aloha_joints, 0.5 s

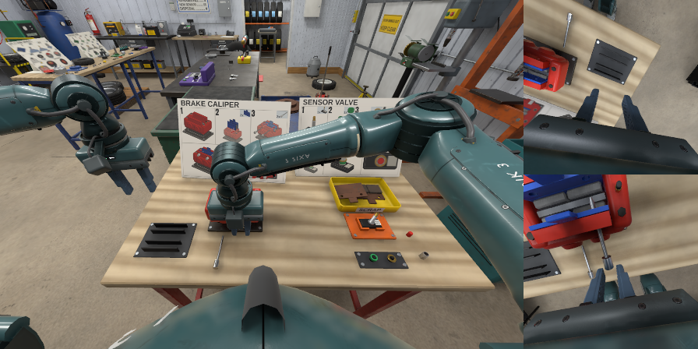R joints 96 5 -102 102 -87 78 -84, 348 53 1008, 0 -1 -100, -1 -100 1, 21. L joints 116 64 -112 114 -79 87 56, 407 294 1096, 0 0 -100, -16 99 0, 42. Torso joints 478. Base. Camera 112 0 1412, 74 0 -68, 1 -100 0
[2.029, 1.121, -1.953, 1.984, -1.376, 1.527, 0.986, 0.39, 1.669, 0.095, -1.780, 1.786, -1.511, 1.362, -1.461, 0.19, 0.478, 0.000, 0.000, 0.000]

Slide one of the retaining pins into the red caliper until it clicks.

[2.029, 1.121, -1.953, 1.984, -1.376, 1.527, 0.986, 0.39, 1.669, 0.095, -1.781, 1.806, -1.516, 1.360, -1.440, 0.00, 0.478, 0.000, 0.000, 0.000]
